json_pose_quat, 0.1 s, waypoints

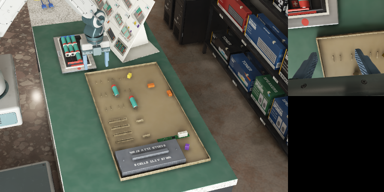R 492 76 66, 1 0 -100, 100 -2 1, 75. Base. Camera 219 -1300 1105, 25 71 -65, 95 -30 4
{"arm": {"position": [0.492, 0.076, 0.066], "rotation": [0.002, 0.713, 0.701, 0.005], "gripper": 0.075}, "base": [0.000, 0.000, 0.000]}

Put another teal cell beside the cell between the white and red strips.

{"arm": {"position": [0.498, 0.061, 0.066], "rotation": [0.003, 0.777, 0.629, 0.004]}}
